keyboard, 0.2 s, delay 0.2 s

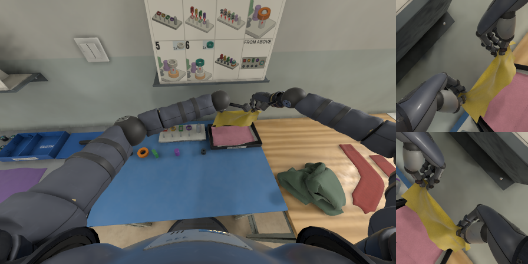R 285 471 516, -3 98 19, -37 -19 91, 0, tips 15 42 125, 22 55 127, 4 57 124, -12 48 122, -28 50 109. L 120 471 505, 0 98 20, -28 19 -94, 0, tips 15 -49 121, 23 -58 126, 4 -58 124, -12 -52 122, -28 -55 109. Base. Head 0 52. Camera 658, 0 79 62, 100 0 0

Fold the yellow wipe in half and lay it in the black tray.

R> f6 w9 L> a1 f6 w9
